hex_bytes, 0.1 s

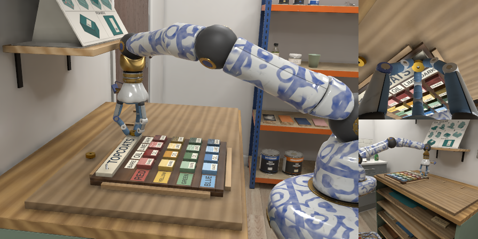R -129 353 1071, 1 100 -1, 97 0 25, 23, tips 0 -19 146, 16 10 146, -17 9 146. Base. Camera 418, 1 28 96, 100 -3 0

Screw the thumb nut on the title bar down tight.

8007FF7F17F6801536D3380080080080D80F7FF7EE7FD801800800800
